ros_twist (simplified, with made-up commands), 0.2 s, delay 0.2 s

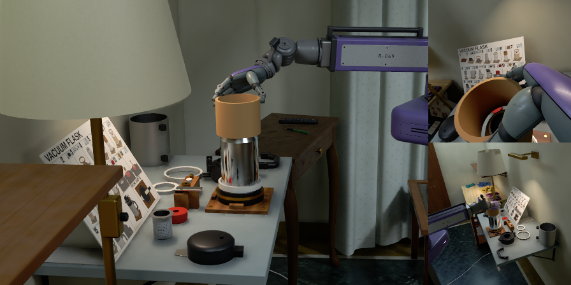R 420 530 290, -43 70 -57, 86 52 -2, 93, tips 15 -16 119, 21 112 114, 4 111 120, -13 107 118, -28 103 98. Base. Camera -707 1891 694, 64 -71 -28, -75 -66 -4

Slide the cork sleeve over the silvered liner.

twist: {linear: {x: -0.001, y: -0.003, z: -0.124}, angular: {x: 0.00, y: 0.00, z: 0.00}}
gripper: {position: 0.093}
thumb: {thumb_x: 0.000, thumb_y: 0.000, thumb_z: 0.000}
index: {index_x: 0.000, index_y: 0.000, index_z: 0.000}
middle: {middle_x: 0.000, middle_y: 0.000, middle_z: 0.000}
ring: {ring_x: 0.005, ring_y: -0.008, ring_z: 0.001}
little: {little_x: 0.000, little_y: 0.000, little_z: 0.000}
cmd_vel: {linear: {x: 0.000, y: 0.000}, angular: {z: 0.00}}
